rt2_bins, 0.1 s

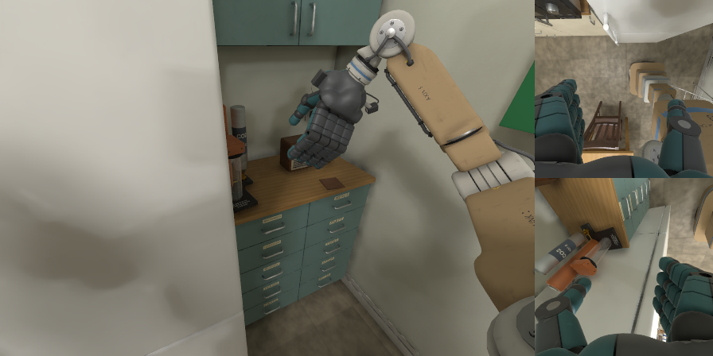R 559 -359 372, 44 38 -81, -89 27 -35, 121, tips 0 -75 180, 43 72 184, 14 72 184, -14 72 184, -43 72 184. L 280 337 459, 0 0 -100, 0 -100 0, 156, tips 0 97 180, 43 -93 183, 14 -93 183, -14 -93 183, -43 -93 183. Camera 101 -40 577, 77 -37 -52, -43 -90 0

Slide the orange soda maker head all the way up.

0 138 131 125 137 130 117 56 128 128 128 128 128 128 128 128 128 128 128 128 128 128 128 128 128 128 128 128 128 0 128 128 128 128 128 128 128 128 128 128 128 128 128 128 128
